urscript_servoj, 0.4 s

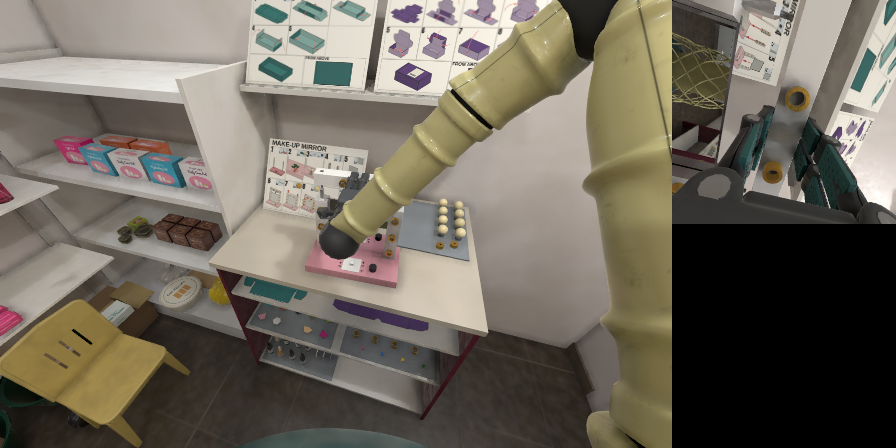R joints 133 6 37 124 29 91 56, 771 -26 303, 98 -19 0, 0 0 100, 36. Torso joints 677. Base. Camera 136 4 677, 78 4 -63, 5 -100 0
servoj([2.3150, 0.1030, 0.6379, 2.1631, 0.5132, 1.5936, 0.9812])
rq_move(174)
set_torso([0.677])
set_base([0.000, 0.000, 0.0000])

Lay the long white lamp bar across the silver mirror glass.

servoj([2.2959, 0.0953, 0.6306, 2.1587, 0.4998, 1.6117, 0.9956])
rq_move(255)
set_base([0.000, 0.000, 0.0001])
